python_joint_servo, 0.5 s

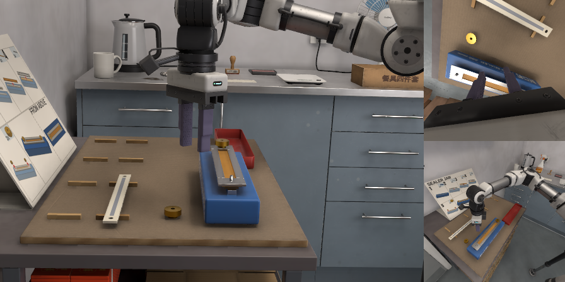R joints 5 103 -90 101 -77 87 42, 591 366 117, -1 1 -100, 81 -59 -1, 40. Torso joints 650. Base. Camera 316 1296 349, 25 -94 -23, -96 -26 4
arm.servo_j([0.091, 1.795, -1.576, 1.764, -1.347, 1.517, 0.728])
arm.gripper.move(0.040)
torso.move(0.650)
base.move(0.000, 0.000, 0.000)

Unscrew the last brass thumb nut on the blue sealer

arm.servo_j([0.361, 1.835, -1.550, 2.014, -1.315, 1.477, 1.067])
